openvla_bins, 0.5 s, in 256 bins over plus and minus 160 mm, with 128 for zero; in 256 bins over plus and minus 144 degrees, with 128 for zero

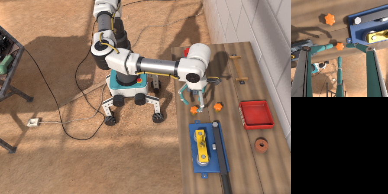R 221 30 1119, 11 59 80, -69 62 -36, 54, tips 0 -34 199, 29 16 199, -29 17 199. Base. Camera 1865, -11 -59 -80

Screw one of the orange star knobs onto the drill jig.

131 146 149 128 128 129 61 128 136 128 122 124 128 134 124 128 128 128 128
